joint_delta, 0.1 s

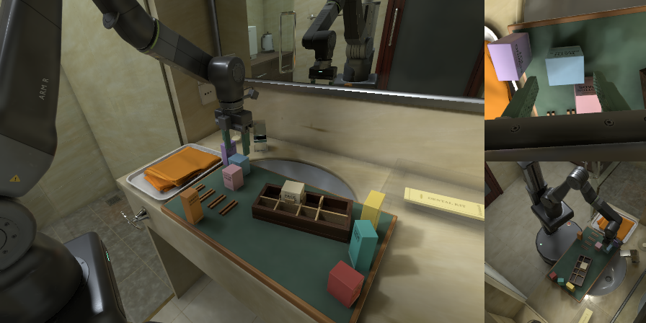R joints -18 44 78 0 57 7, 595 107 118, 0 0 -100, 20 -98 0, 69. Torso joints 457. Camera 252 -449 463, 46 72 -52, 80 -59 -10

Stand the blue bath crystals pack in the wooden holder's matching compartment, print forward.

R500509502500489502500
